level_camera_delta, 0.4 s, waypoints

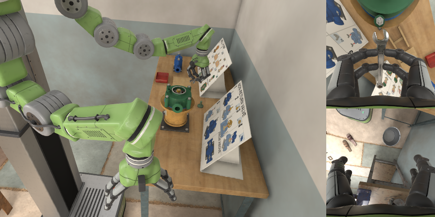R -33 529 300, 0 100 -1, 99 0 17, 126, tips 18 -82 142, 18 82 142, -18 82 142, -18 -82 142. L 218 612 1041, 0 100 0, -73 0 68, 10, tips 19 14 130, 18 -12 130, -18 -12 130, -18 12 130. Base. Camera 836, 3 62 78, 100 -5 0

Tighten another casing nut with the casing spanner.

R500500500t500499500i500500500m500500500r500500500 L498515497500500500490t500485492i499525479m499524482r499475480
